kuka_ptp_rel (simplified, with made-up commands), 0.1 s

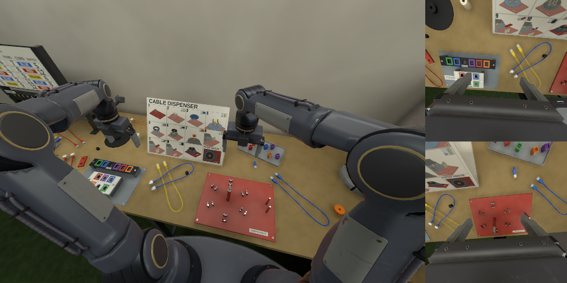R joints -39 34 -6 83 -14 75 38, 446 -1 230, 0 0 -100, 0 -100 0, 110. L joints 26 12 -2 85 -18 74 -25, 400 469 219, 0 0 -100, 0 -100 0, 110. Torso joints 539. Base. Camera 52 17 692, 66 15 -73, 22 -98 0

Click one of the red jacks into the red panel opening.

R: PTP_REL {A1 -0.01, A2 -0.04, A3 0.00, A4 0.05, A5 -0.01, A6 -0.01, A7 0.01}
L: PTP_REL {A1 0.00, A2 -0.05, A3 0.00, A4 0.04, A5 0.00, A6 -0.01, A7 0.00}
SET_base({forward 1.8, left -3.7, turn_left 0.00})
